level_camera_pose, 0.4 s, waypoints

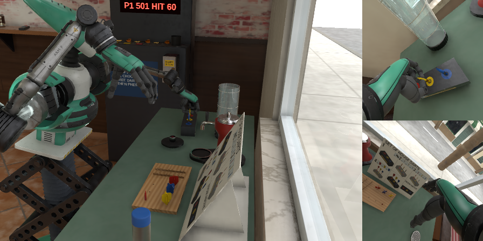R -125 264 857, 0 100 0, 99 0 -16, 96, tips 15 -12 123, 21 106 124, 4 106 125, -13 107 122, -28 104 102. L 60 592 1621, -2 99 11, -100 -1 -6, 0, tips 18 -37 105, 20 -54 107, 7 -44 64, -10 -41 58, -22 -41 52. Base. Camera 669, 1 36 93, 100 -2 0
R469566464500600500599500484096t500500500i500500500m500500500r500500500l500500500 L515648655498599511400499494000t500500500i500500500m500500500r500500500l500500500 B500500500

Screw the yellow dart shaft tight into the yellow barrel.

L516649655505599509420499560000t501493497i500508496m500499498r500498498l500499498
